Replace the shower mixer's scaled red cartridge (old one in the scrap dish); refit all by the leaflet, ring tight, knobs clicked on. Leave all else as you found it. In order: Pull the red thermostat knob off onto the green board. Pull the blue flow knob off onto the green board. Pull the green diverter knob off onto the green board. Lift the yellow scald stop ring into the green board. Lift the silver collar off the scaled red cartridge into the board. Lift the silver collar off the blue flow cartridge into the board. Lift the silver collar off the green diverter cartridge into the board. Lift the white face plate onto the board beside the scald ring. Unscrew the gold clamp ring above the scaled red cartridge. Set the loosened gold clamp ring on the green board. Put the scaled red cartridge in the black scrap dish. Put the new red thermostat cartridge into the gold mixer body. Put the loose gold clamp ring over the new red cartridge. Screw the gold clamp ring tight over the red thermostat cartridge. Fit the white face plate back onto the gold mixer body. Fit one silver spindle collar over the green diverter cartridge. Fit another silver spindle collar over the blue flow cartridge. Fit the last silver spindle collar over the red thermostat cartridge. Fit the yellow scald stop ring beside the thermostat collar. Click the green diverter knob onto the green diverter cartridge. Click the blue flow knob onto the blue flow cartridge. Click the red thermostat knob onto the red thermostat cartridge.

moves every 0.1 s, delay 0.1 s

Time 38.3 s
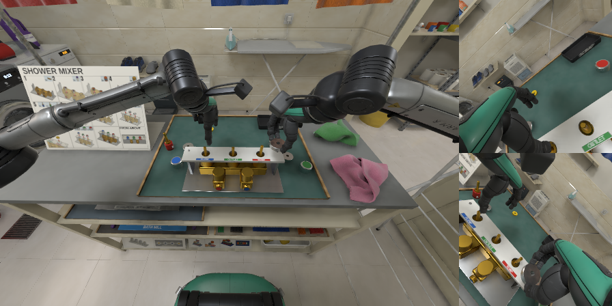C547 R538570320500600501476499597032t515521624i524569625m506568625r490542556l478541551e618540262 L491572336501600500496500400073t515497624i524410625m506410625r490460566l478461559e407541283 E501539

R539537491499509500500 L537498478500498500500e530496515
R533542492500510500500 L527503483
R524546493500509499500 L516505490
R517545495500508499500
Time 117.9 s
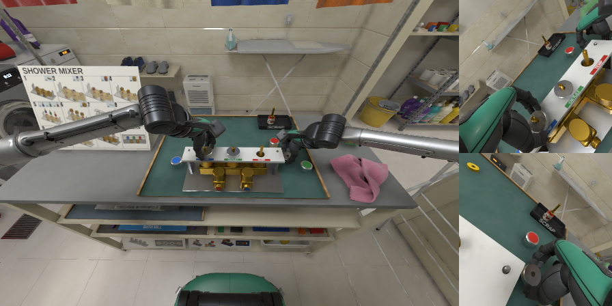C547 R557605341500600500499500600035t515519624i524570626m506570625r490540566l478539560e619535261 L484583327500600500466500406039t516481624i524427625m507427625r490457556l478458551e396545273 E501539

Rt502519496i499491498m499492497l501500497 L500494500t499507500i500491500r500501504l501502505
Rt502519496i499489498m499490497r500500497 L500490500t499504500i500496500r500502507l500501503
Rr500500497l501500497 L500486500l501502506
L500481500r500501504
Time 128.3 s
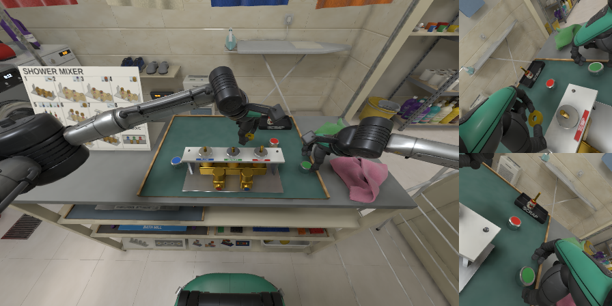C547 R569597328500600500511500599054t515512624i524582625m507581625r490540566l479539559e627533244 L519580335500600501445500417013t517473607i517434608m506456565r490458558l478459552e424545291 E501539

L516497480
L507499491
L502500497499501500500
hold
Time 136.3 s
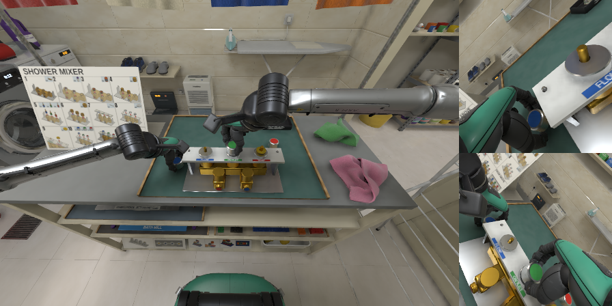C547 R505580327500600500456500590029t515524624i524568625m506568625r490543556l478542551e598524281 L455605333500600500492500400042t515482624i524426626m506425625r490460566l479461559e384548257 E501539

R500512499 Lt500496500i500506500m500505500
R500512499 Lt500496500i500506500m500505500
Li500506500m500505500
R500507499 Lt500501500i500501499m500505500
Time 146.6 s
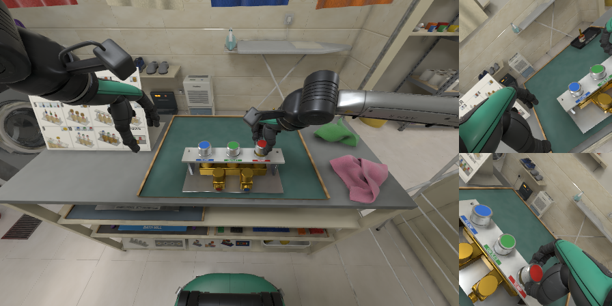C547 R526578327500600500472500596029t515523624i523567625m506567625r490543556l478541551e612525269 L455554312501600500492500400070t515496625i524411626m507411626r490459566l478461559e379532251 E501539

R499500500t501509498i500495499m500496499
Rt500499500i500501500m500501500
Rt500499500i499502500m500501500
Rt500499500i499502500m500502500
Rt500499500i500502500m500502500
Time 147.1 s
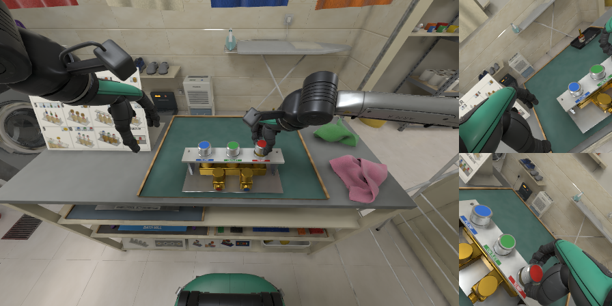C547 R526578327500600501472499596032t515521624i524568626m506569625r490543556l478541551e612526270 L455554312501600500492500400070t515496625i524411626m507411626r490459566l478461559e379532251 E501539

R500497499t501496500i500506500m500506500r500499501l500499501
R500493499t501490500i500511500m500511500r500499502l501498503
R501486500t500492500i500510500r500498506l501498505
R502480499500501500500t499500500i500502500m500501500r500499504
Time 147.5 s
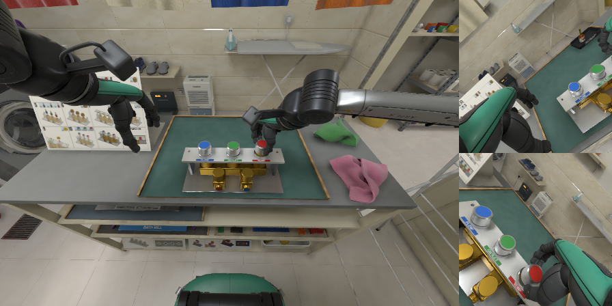C547 R526577327500600501472499596043t515516624i523575626m506575625r490542557l478540552e612525270 L455554312501600500492500400070t515496625i524411626m507411626r490459566l478461559e379532251 E501539

R507477496500503500500t500499500i500503500m500503500r500498506
R514478491500504500500t500493500i500508500m500508500r500499505l500500502
R524477487500506500500t500490500i500511500m500511500
R532475483500508500500l500500502
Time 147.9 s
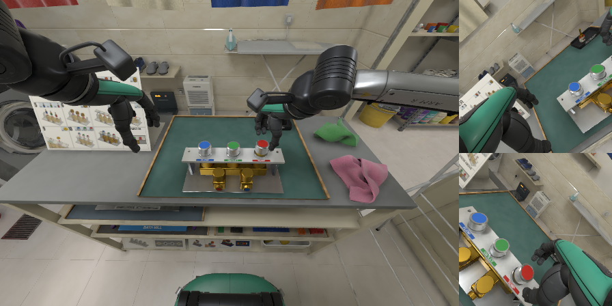C547 R529569325500600501475499597055t515512624i523582626m506582625r490540564l479539556e614523267 L455554312501600500492500400070t515496625i524411626m507411626r490459566l478461559e380532251 E501539

R537474480500510500500i500503500l500500502
R538475479499510500500r500500501
R537479480499509500500l500500502
R534484482499508499500
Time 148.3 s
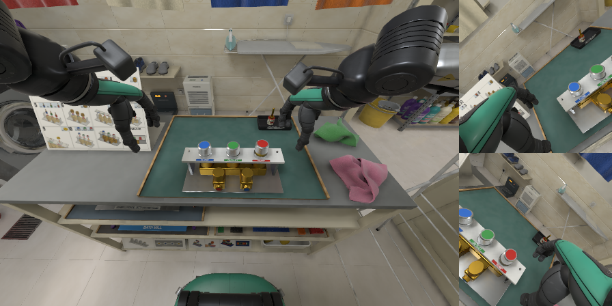C547 R543559318499600501487499599070t515504624i523589626m506589625r490540566l478539559e622522255 L455554312501600500492500400070t515496625i524411626m507411626r490459566l478461559e379532251 E501539

R528490485499507499500
R521496489499505499500
R511500494
R504501497500501500500
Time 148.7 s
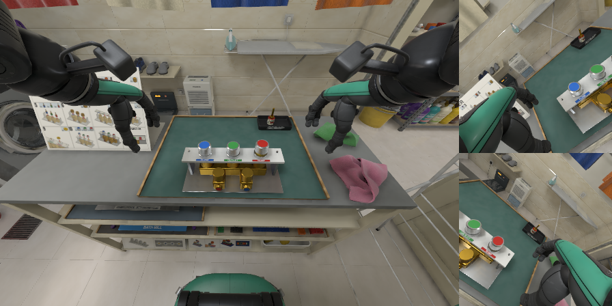C547 R554554311500600501497499600070t515504624i523589626m506589625r490540566l478539560e627524244 L455554312501600500492500400070t515496625i524411626m507411626r490459566l478461559e379532251 E501539

hold
hold
hold
hold
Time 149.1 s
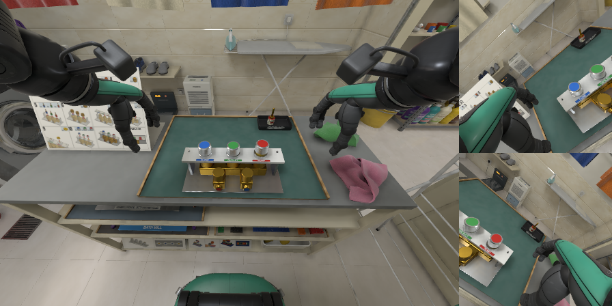C547 R555554311500600501497499600070t515504624i523589626m506589625r490540566l478539560e628525242 L455554312501600500492500400070t515496625i524411626m507411626r490459566l478461559e379532251 E501539

hold
hold
hold
hold
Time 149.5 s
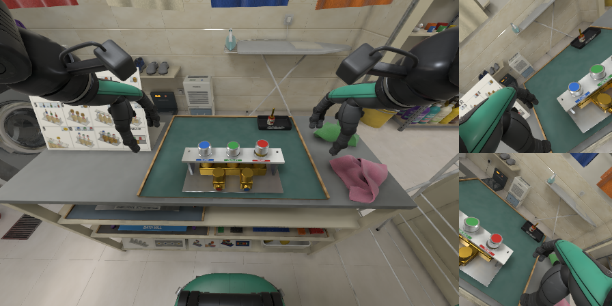C547 R555554311500600501497499600070t515504624i523589626m506589625r490540566l478539560e627525242 L455554312501600500492500400070t515496625i524411626m507411626r490459566l478461559e379532251 E501539

hold
hold
hold
hold
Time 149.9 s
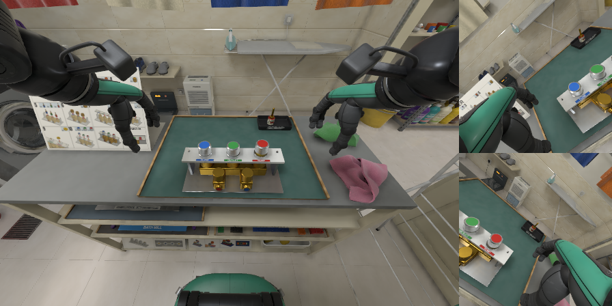C547 R555554311500600501497499600070t515504624i523589626m506589625r490540566l478539560e627525242 L455554312501600500492500400070t515496625i524411626m507411626r490459566l478461559e379532251 E501539

done
